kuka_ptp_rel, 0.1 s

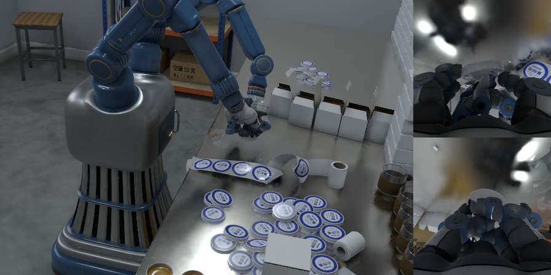R joints 5 32 -3 118 51 15 140, 495 -135 68, 36 43 -83, -91 37 -20, 0, tips 0 5 100, 21 0 106, -19 -4 103. L joints -28 57 -12 90 41 38 146, 493 -128 56, -3 -56 -83, 93 -31 17, 54, tips 0 34 108, 16 -35 110, -15 -48 114. Torso joints 69. Camera 639 -1519 803, -17 85 -49, 97 23 6

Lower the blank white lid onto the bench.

R: PTP_REL {A1 3.43, A2 0.58, A3 2.55, A4 -0.83, A5 0.34, A6 2.26, A7 -1.10}
L: PTP_REL {A1 0.05, A2 0.02, A3 0.03, A4 0.01, A5 0.02, A6 -0.02, A7 -0.06}
L: GRIP(38.2)
